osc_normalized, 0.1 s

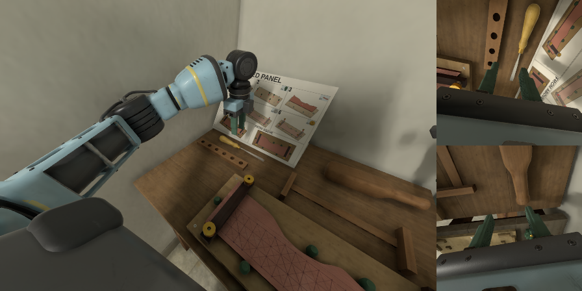R 647 -356 925, -1 -11 -99, 100 -8 0, 56. L 640 188 926, -1 -6 -100, 98 -18 0, 37. Base. Head 29 41. Camera 214 40 1232, 66 36 -66, 48 -88 0

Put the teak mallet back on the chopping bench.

done
